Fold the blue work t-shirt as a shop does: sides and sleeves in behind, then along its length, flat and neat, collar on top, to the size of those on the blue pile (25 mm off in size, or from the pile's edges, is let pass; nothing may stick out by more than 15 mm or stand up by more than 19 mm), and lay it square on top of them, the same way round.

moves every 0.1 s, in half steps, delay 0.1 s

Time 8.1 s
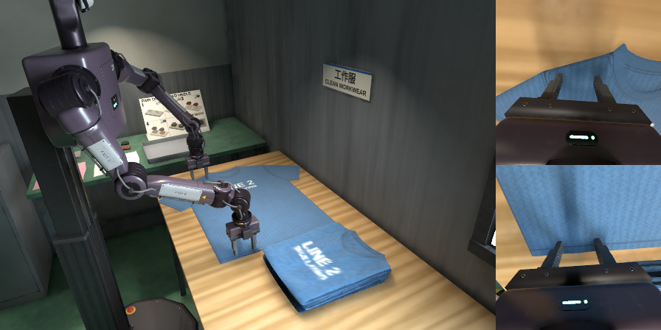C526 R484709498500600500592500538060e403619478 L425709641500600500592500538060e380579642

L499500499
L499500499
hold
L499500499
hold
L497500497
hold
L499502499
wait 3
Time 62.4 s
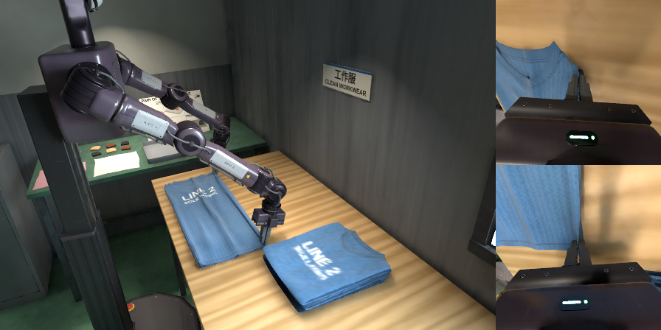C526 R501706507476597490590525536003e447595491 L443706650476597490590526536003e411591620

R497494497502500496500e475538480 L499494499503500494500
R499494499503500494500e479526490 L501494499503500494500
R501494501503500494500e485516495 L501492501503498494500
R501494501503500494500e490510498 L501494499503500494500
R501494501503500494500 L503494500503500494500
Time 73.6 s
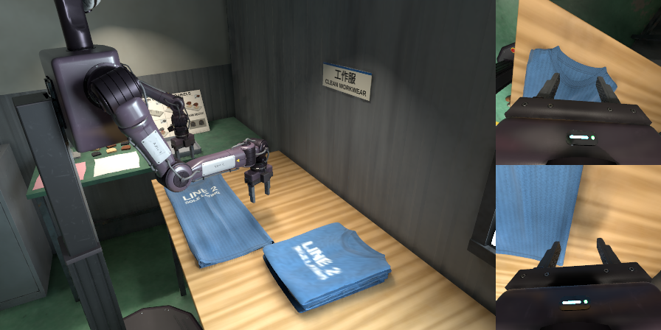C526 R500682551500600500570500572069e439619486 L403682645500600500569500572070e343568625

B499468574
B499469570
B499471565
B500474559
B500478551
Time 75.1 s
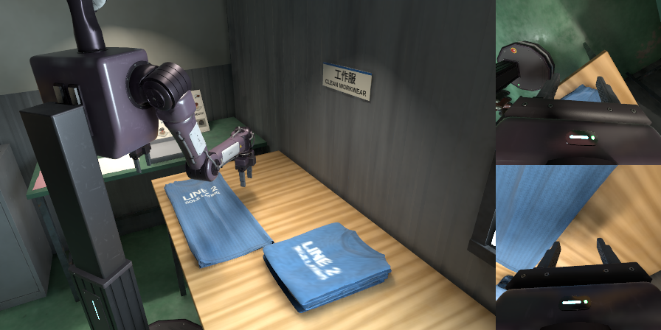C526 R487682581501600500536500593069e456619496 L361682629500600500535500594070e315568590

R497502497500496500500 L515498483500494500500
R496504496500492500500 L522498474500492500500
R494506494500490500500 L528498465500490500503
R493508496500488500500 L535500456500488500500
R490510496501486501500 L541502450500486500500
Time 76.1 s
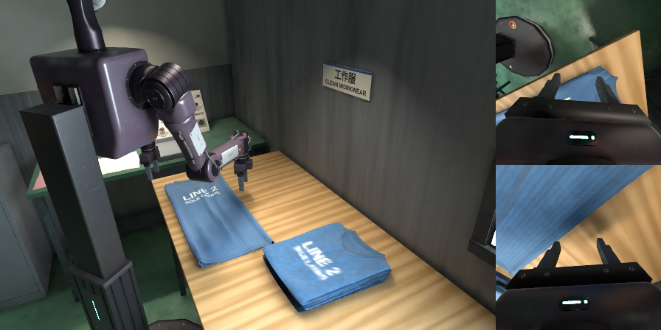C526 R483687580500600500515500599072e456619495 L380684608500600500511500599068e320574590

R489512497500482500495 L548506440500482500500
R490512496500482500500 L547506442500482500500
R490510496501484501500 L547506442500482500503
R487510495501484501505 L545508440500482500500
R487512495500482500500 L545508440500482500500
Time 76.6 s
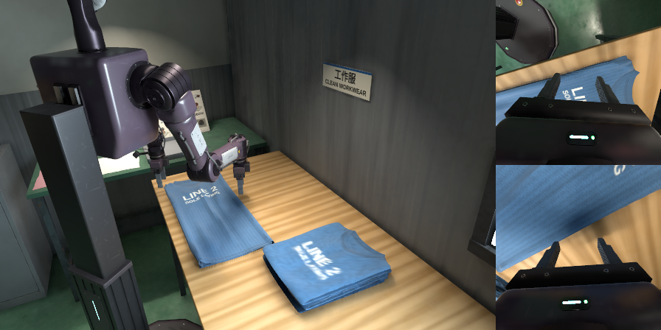C526 R480690580500600500498500600071e457619494 L393686592500600501494499600068e329580590

R489512494500482500500 L547508442500482500500
R490510496500484500500 L544510442500482500495
R490512496500484500500 L544512442500484500500
R490512496500484500500 L542514440500486500500e550524491
R490510496500484500503 L541516441500486500505
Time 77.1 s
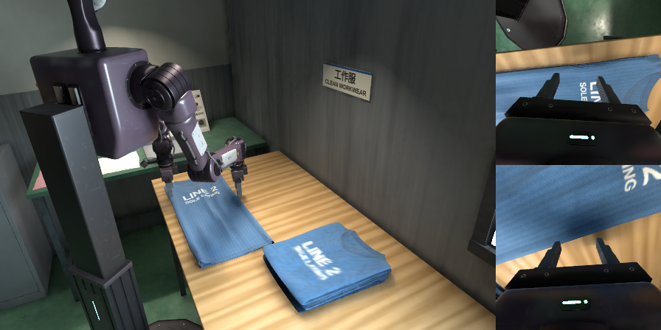C526 R477694579500600500482500598067e458619494 L405689576500600500477500597071e340588588

R489510497501482501500 L541520441500486500500
R487510495501484501500 L538524444500488500500
R489510497500486500496 L534524448500490500500
R492508497500488500500 L528520457499492499500
R492506497500490500500 L522518465500492500500
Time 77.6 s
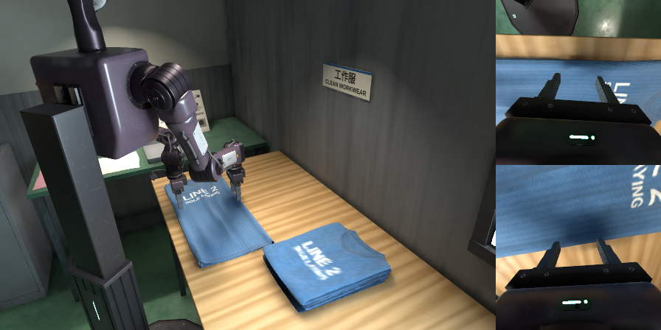C526 R474698579500600500467500594070e458619494 L416696561500600500466500594066e351596582

R492504497500492500500 L516514473501494499500
R496502498500494500500 L512508480501496499500
L504504490500498500500
hold
hold
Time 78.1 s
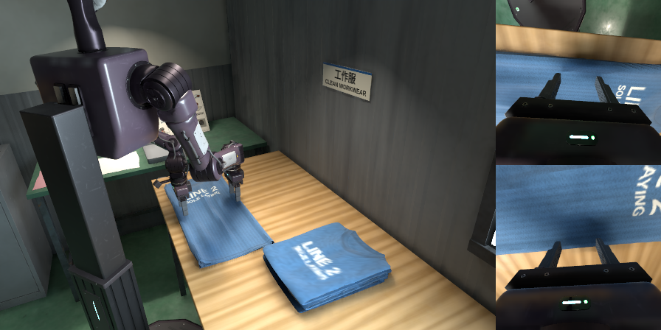C526 R473699578500600500462500592066e459619494 L419699556500600500462500593066e355599579

L499498499
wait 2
R496498498
L499500501
hold
L497498500
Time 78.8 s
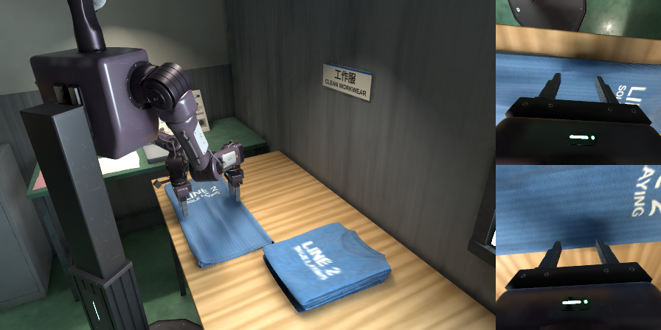C526 R473699579499600500462500592066e458619494 L419699556500600500462500593066e355599579

hold
hold
R499504499 L499504499
R499508499501500499500 L499510499
R499512499 L499516496
R499516499 L500518497
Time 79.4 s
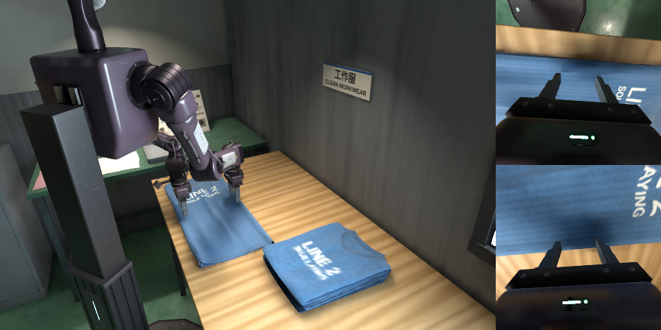C526 R472700579500600500462500592066e459619494 L419700557500600500462500593066e355600579

R500518500 L499518499
R500518497 L497518500
R499518499 L499518499
R499518499 L500518497
R499514499 L500516497
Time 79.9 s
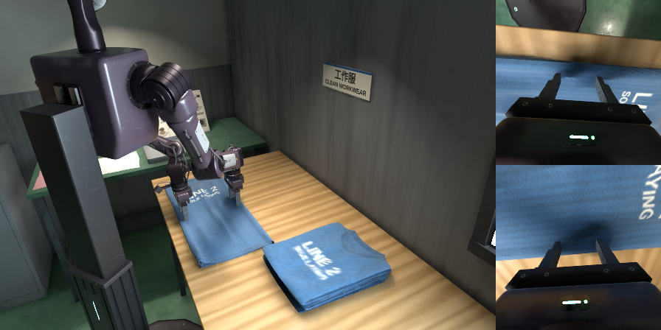C526 R472706579500600500462500592066e460618497 L419706556500600500462500593066e356601577

R499510499 L497510497
L497504497
hold
hold
L500500500
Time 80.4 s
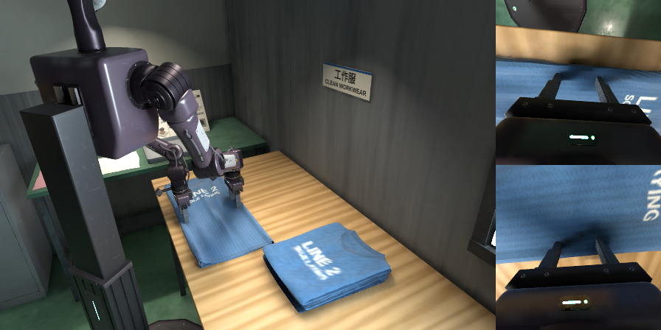C526 R472708579500600500462500592066e460617497 L419708556500600500462500593066e356602576

Le504494504
hold
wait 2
R499500499 L499500499
R499502499 L499502499
R499504499 L499504499
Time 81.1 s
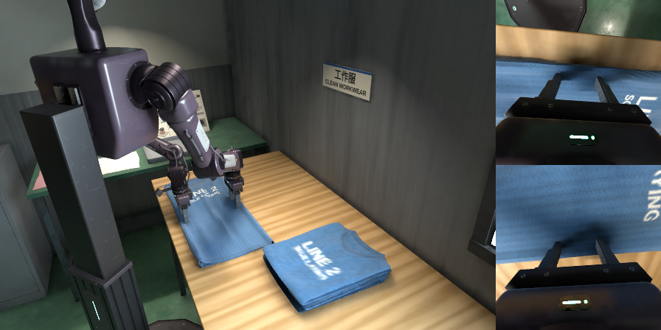C526 R472708579500600500462500592066e460617497 L419708556500600500462500593066e356602576

hold
R499502499
L499502499
R500502497 L499504499
R500504497
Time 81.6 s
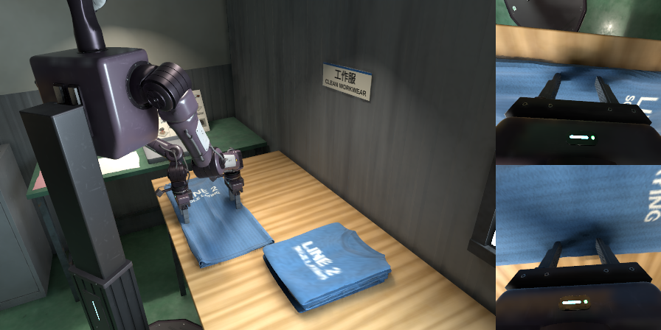C526 R472709579500600500462500592066e460617498 L419709556500600500462500593066e357602576

hold
hold
R500504497
R500506497
L499504499
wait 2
R499504496500500500494 L497502500500498500494
hold
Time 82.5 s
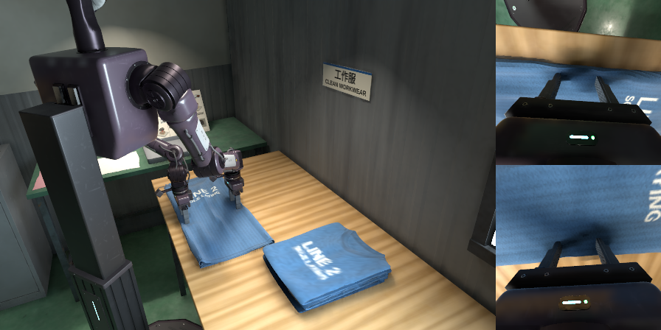C526 R472709579500600500462500592066e460617498 L419709556500600500462500592066e356602576

R500506497 L499504499500500500500
R499506496500500500490 L499504499500500500494
hold
R499504496500500500503 L497504500
R499506496500500500497 L497504500500500500495
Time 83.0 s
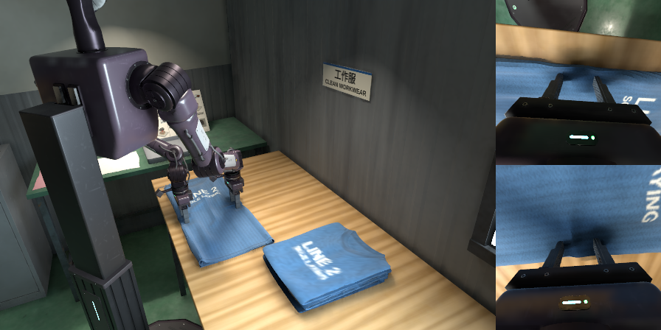C526 R473709579500600500462500592056e460617498 L419709556500600500461500592058e356602576

hold
hold
hold
R499506496500500500493
hold
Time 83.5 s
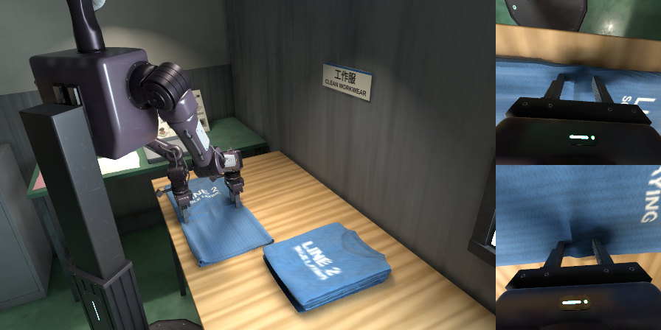C526 R473709579501600500462500592052e460617498 L419709556500600500462500592053e356602576

R499506496500500500495 L497506500500500500494
hold
L497504500
L497504500500500500490
hold
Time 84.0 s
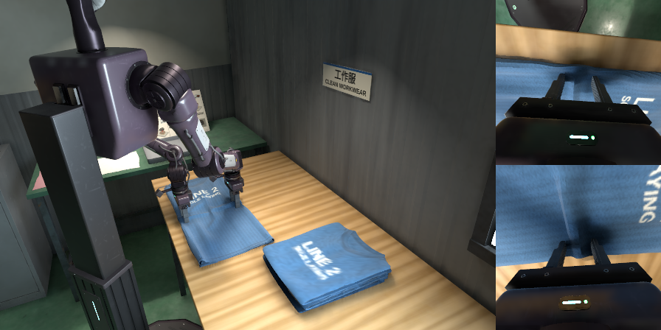C526 R473709579501600500462500592047e460617498 L419709556500600500462500592044e356602576

R497504494 L499504499500500500503
R497504494500500500490 L499504499500500500496
R499506496500500500490
R499506496499500501490
hold
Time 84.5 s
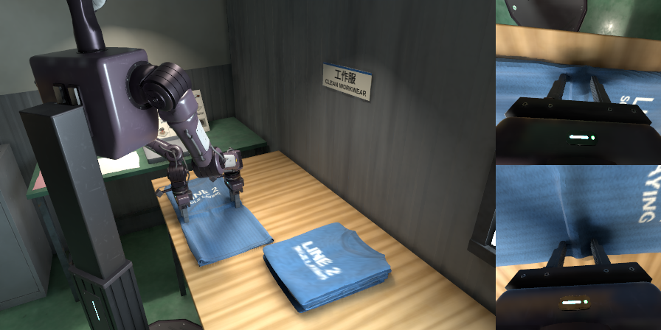C526 R473709579501600500462500592047e460617499 L419709556500600500462500592041e356602576

L497506500
R499506496500500500503
R499506496500500500496 L497506500500500500493
hold
hold
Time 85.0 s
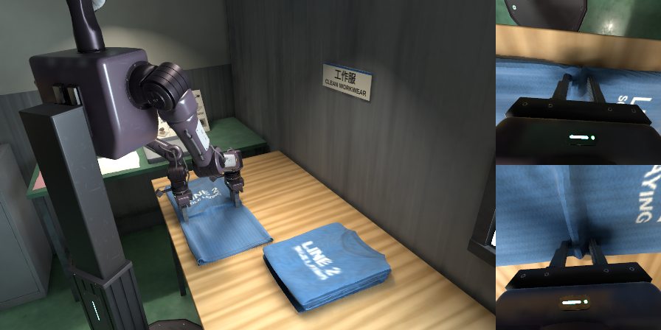C526 R473709579501600500462500592038e460617499 L419709556501600500462500593034e356602576

L499504499
R497506494500500500493 L499504499500500500490
L499504499500500500490
R499506496500500500490 L496504498500498500496
R499506496500500500490
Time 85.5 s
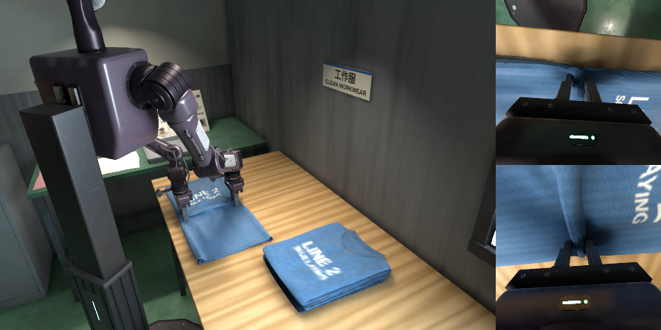C526 R473709579501600500462500592019e460617498 L419709556501600500462500592022e356602576

R497506494500500500496 L499506499500500500490
R497506494500500500494 L499506499500500500490
hold
hold
R499506496499500501486 L497504497499500501487
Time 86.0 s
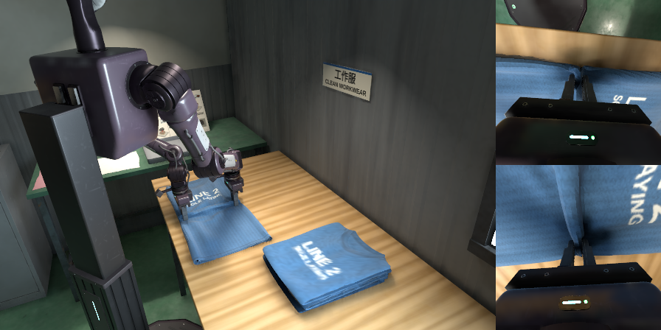C526 R472709579501600501462500592014e460617498 L419709556501600500461500592013e356602576

hold
L499506499
hold
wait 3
Re510494507
Re521490510
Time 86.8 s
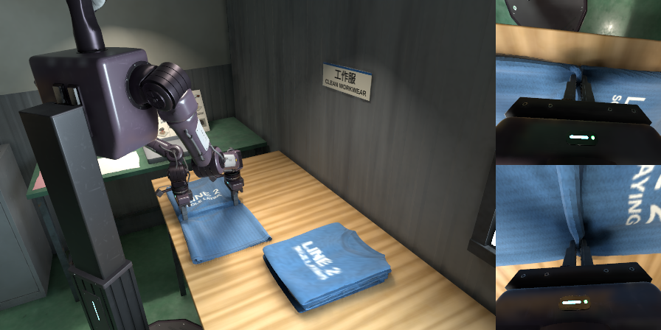C526 R472709579501600500462500592007e461616499 L419709556500600500462500592008e357602576

Re525488515
Re522486515
R500500494500500503500 L496500498501498499500
R499492496 L494492500
R497482497501500501500 L496484501503500500500
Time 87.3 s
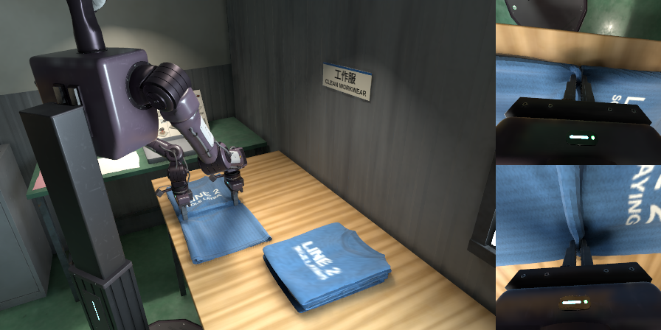C526 R473709579500600500461500592007e465615500 L419708556500600500461500592008e355602577

R499472499503500500500 L496474501504502502500
R499464499504500502500 L496466504
R496458501504502502500 L496460504504500502500
R496456504504502502500 L496456507506500503500
R497454506506500503500 L496454507506502503500
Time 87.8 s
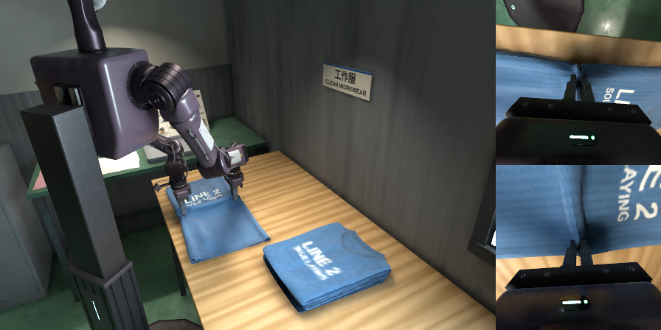C526 R472700580499600503462496592007e464617495 L418700557500600503461497592008e353599579

R496452507506500503500 L496452507506502503500
R494452508506500503500 L494454508507500504500e510482513
R494454508507500504500 L493454510507500504500e514480514
R496452510508500503500e493500504 L496454510508500503500e517476517
R494452511508500503500 L494452511510500504500e522468520
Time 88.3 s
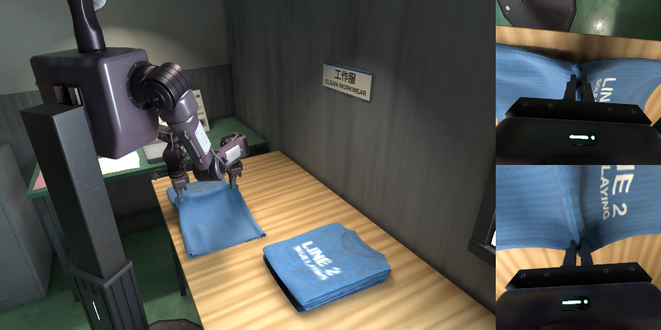C526 R471687582496599510462490592007e460619494 L417687560497600509462490592008e355594583

R493452513510500504500 L493452513510500504500e526460522
R491454514510500504500 L491454514510500504500e529458522
R491454517510500504500 L491454514510500504500e531456520
R493452515510500504500 L493454515511500506500e533448521
R491452517511500503500 L491454517511500506500e541434519
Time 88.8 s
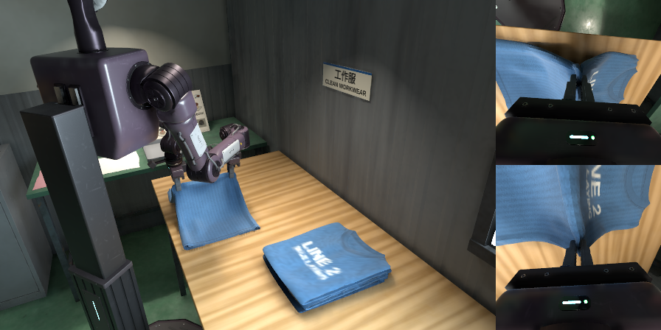C526 R469674587492598518463480591007e454619496 L415674565494598519463480591008e362582589

R490452518513500505500 L491452517511500506500e543424519
R490452518513500505500 L488452520511500506500e541424514
R490452521513500505500 L488454520513500507500e541426508
R488452522514500506500e488492522 L490454521514500506500e540428501
R490454521514500506500e498490521 L488456522514498506500e534432498
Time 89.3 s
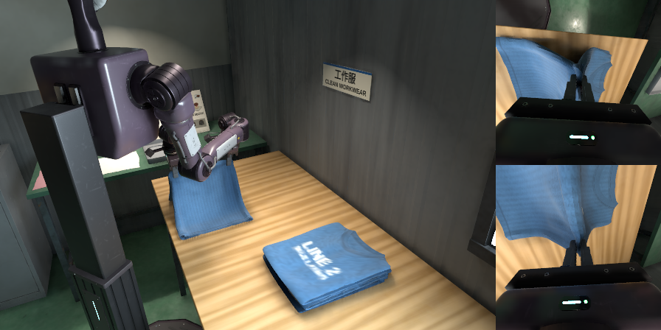C526 R467661592488595530464468588007e448618500 L413661570489595529464469588008e373561593

R491458520513500505500e507490519 L490458521514498506500e530438494
R491466517510500504500e511492517 L491464517511500506500e526448492
R491470514510500504500e514492514 L493470513510500504500e521454491
R493478510507500504500e511494509 L493478510508500503500e517464492
R497484506506500503500 L494486506506500503500e514474492
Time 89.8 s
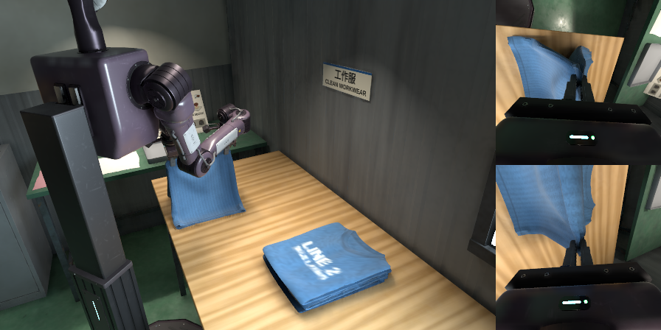C526 R465652598484591539466458584007e449616503 L411651576485591539465458584008e380547591

R496490501 L497492503
hold
hold
hold
hold
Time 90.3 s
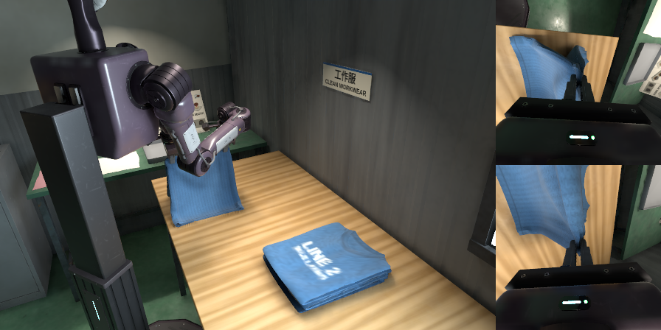C526 R464650599483590541466456583007e448616504 L410650577484590540465456583008e381545590

hold
R500496497
hold
hold
hold
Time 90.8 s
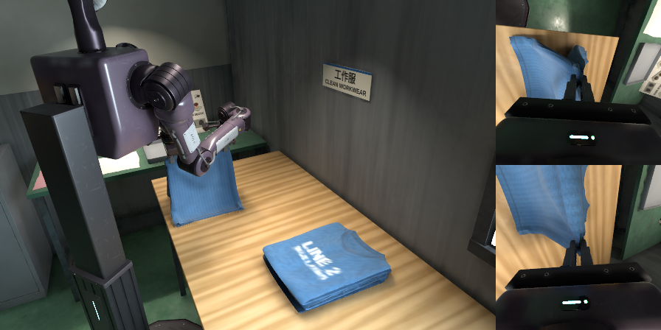C526 R465650598483590540466456583007e448616504 L410650577484590540465456583008e381545590

hold
hold
hold
hold
hold
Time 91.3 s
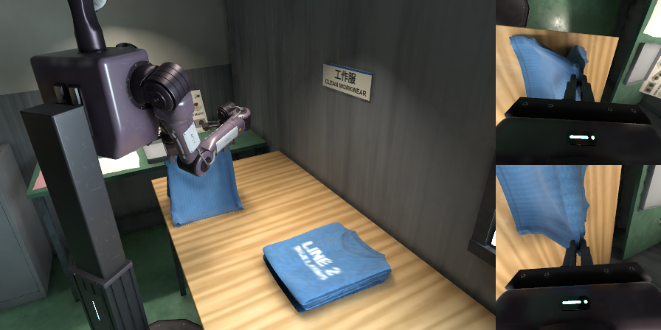C526 R465650599483590540466456583007e448616504 L410650577484590540465456583008e381545590

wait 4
Re521498499
Re545498495
R499498499e561496494
Re567492492
Re568488490
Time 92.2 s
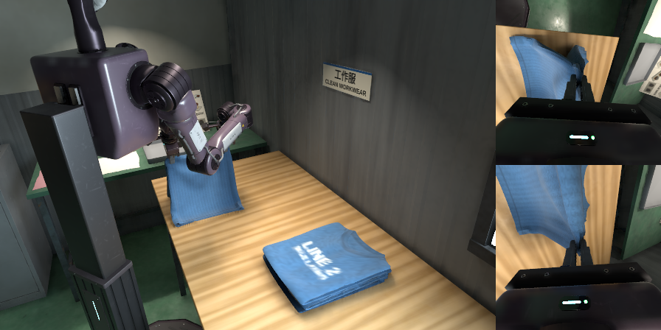C526 R465650599484590541466456583007e460616502 L410650577484590540465456583008e381545590

Re568484490
Re567480492
Re565476493
Re562472496
Re561468497
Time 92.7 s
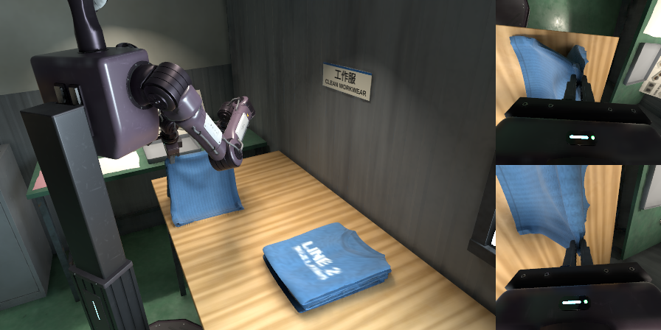C526 R465650599483590540466456583007e477610499 L410650577484590540465456583008e381545590

Re557464498
Re554462501
Re549462503
R497490500503500500500e534470504 L497492500503502500500
R494482503506500500500e517482503 L496484504504502502500e510478493
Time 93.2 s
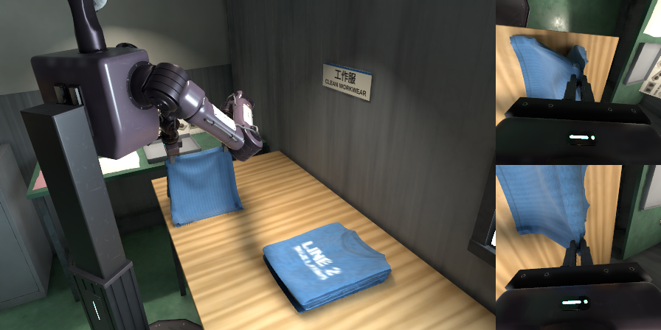C526 R465650599483590541466456583007e491601498 L410650577484590541466456583008e381545590

R491476505507500502500 L494476506506500503500e516462488
R494468508507500502500 L493470507507500504500e516452485
R493460513508500503500 L493462510510500504500e517446481
R491456514510500504500 L491456514510500504500e515444478
R490454515510498504500 L491456514510500504500e513446476
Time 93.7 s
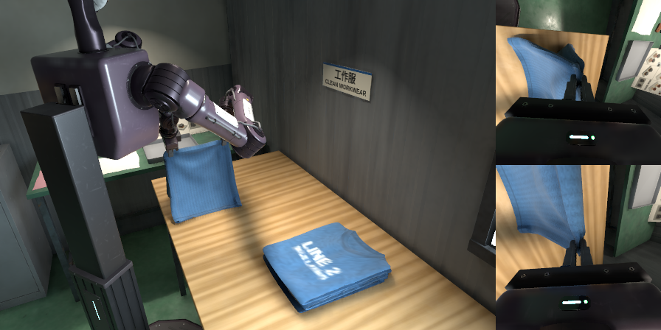C526 R463641602481586547468449580007e492599499 L409641580481586547468449580008e385532585

R490454515510498504500 L490456515513500505500e513448473
R490452515513500505500 L490454515513498505500e513448471
R491454514513500505500 L491454514511498506500e511446468
R491454514510500504500 L491454514510500504500e508446465
R491452514510500504500 L491454514510500504500e505448465
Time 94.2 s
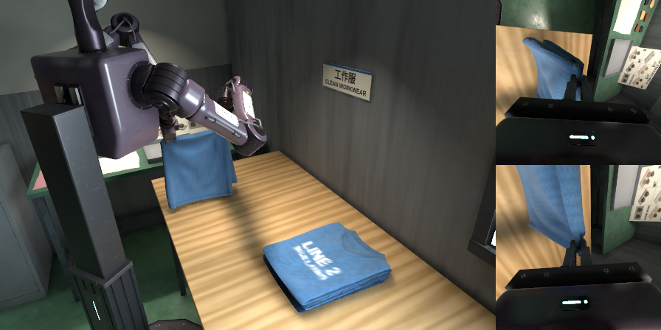C526 R461628606477580555469440574007e493598500 L407628584478580555470440574008e388516576

R490452515511500503500 L491454514511500506500e505454465
R490454515511500503500 L491454514513500505500e501462469
R491454514511500506500 L491454514511500503500e498462469
R491454514511500506500 L491454514510500504500e498460463
R491452514511500503500 L491454514511498506500e498466469
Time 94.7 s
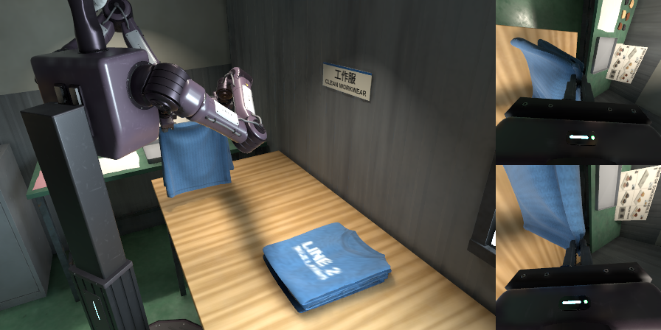C526 R460616611474573563472432568007e493597502 L406616589475574563472432568007e388504566

R491452514511500503500 L490454513513498505500e495476480
R490458513510500504500 L491460511511500503500e495480486
R491466511508498503500 L491468511508500503500e496478479
R494474508507500502500 L494476508506500503500e499478473
R496482504504500502500 L496482504504500502500e500484477
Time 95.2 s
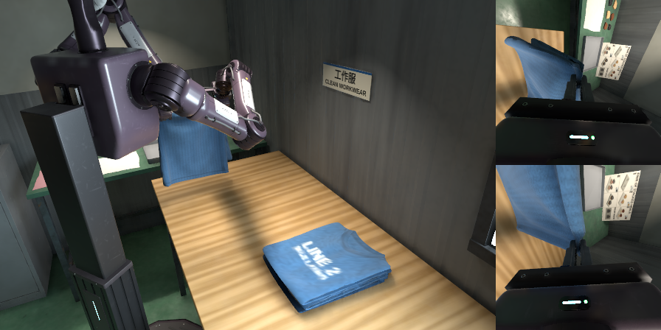C526 R458606615472568568474426562007e493595504 L404606592472568568474426562007e387498560

R496488501 L496488501e502492487
hold
hold
hold
R497498497
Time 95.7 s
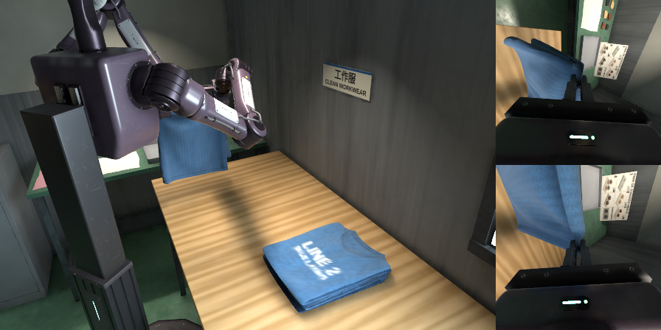C526 R458605615472567569474426562007e493595505 L404605593472567569474426562007e387496558

hold
L496498496
hold
hold
hold
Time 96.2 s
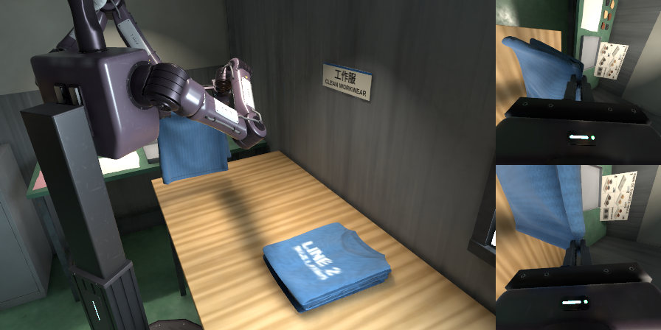C526 R458605615472567569474426562007e493595505 L404605592472567569474426562007e386496558

hold
hold
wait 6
Le501508510
Le497516528
Le493524539
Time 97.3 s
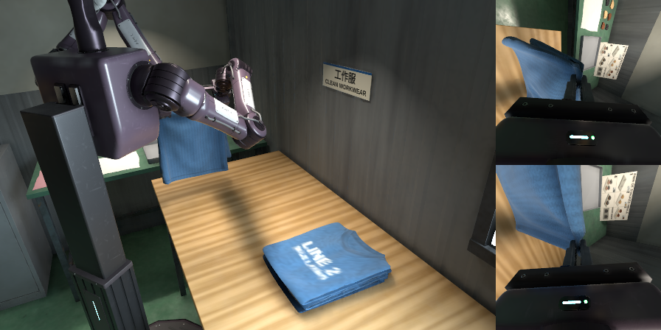C526 R458605615472567569474426562007e493595505 L404605592472567569475426562007e386498561

Le495520532
hold
hold
hold
B500500499
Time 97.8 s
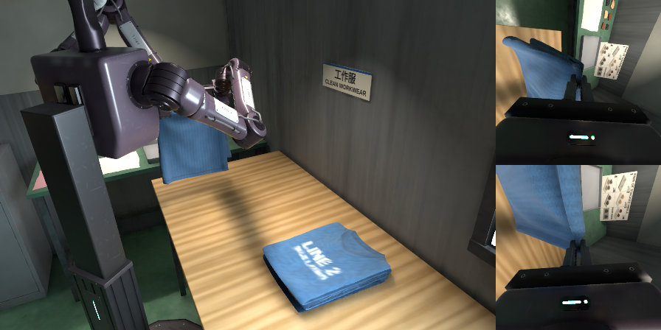C526 R458605615472567569474426562007e493595504 L404605593472567569474426562007e385500565

B500497493
B500494483
B501490472
L503498494 B501486461
B500482452
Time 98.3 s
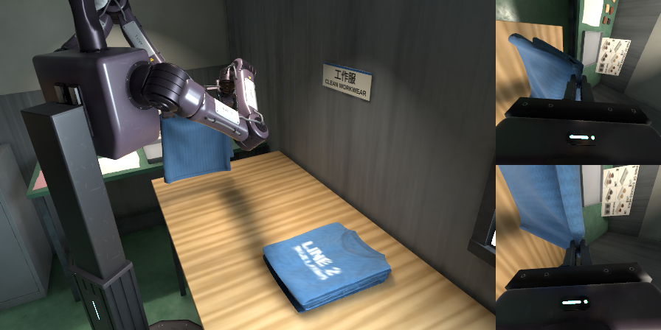C526 R468605609476567570478426563007e498595494 L413605590477567570478426564007e396500563

B500479444
B500477437
B500476431
B500474427
B500473425
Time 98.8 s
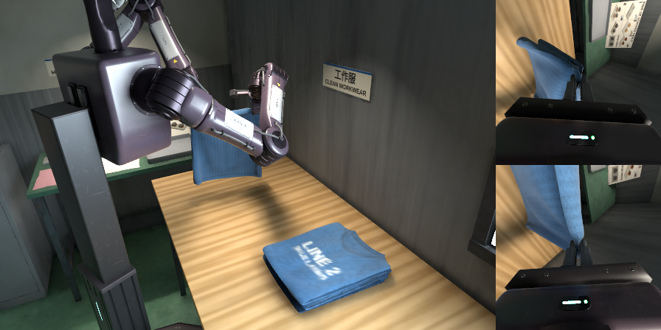C526 R508605579493567574493426567006e509595459 L449605574494567574494426567007e427500551

B500472423
B499473423
B499473425
B500474429
R493496501500502500500 B500476434
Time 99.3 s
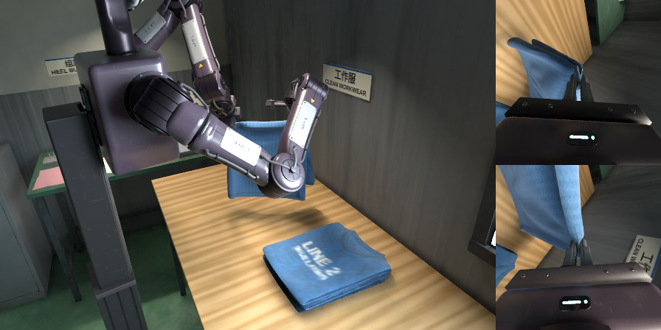C526 R544605531515567573513426566006e509595416 L486605543516567573514425565007e457500528

B500479440
B500482448
B501485457
B501488466
B500491476
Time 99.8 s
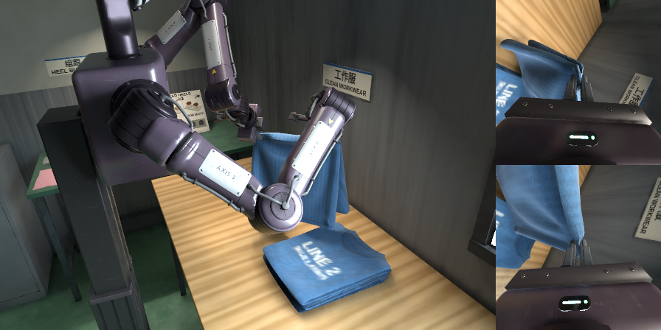C526 R559605492530567568527426561006e503595389 L505605516530567568526425561007e473500509

B500495487
hold
hold
hold
hold
